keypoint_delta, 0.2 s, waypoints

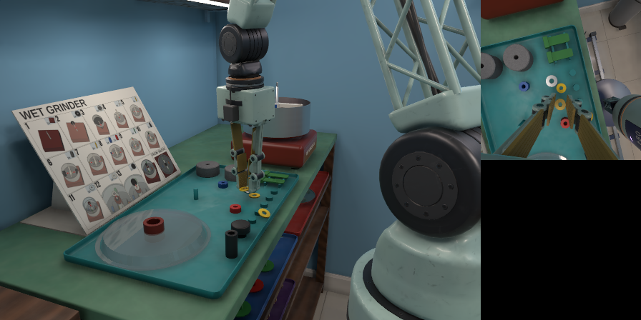R 18 350 904, 3 100 4, 73 0 -68, 29. Base. Camera 408, 0 31 95, 100 0 0

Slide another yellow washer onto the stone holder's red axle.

R502453513504501497496501502 B500500500
